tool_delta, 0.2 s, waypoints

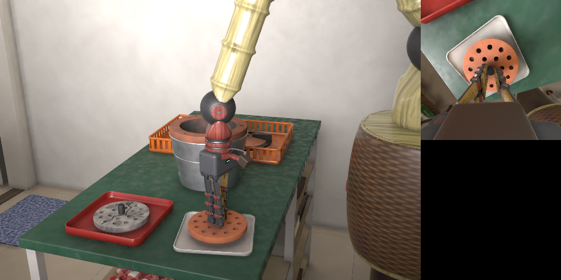R 13 555 1019, 0 100 0, 61 0 79, 17. Base. Camera 611, -1 33 94, 100 2 0

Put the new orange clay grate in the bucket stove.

R501500463500501500483 B500500500
